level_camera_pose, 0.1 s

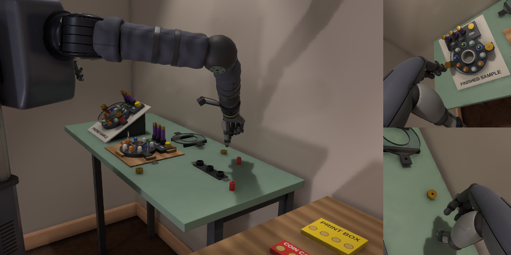R 143 442 1289, 0 100 0, 28 0 96, 15, tips 15 26 124, 15 69 126, 6 43 74, -10 40 66, -22 39 60. L -518 253 1527, 0 100 0, -66 1 -75, 96, tips 15 12 123, 21 -106 124, 4 -106 125, -13 -107 122, -28 -104 102. Base. Camera 526, 0 29 96, 100 -1 0
R536610572500600500528500596015t500500500i500500500m500500500r500500500l500500500 L371563632500600500434501425096t500500500i500500500m500500500r500500500l500500500 B500500500

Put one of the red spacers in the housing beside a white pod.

R544614567500600500528500596015
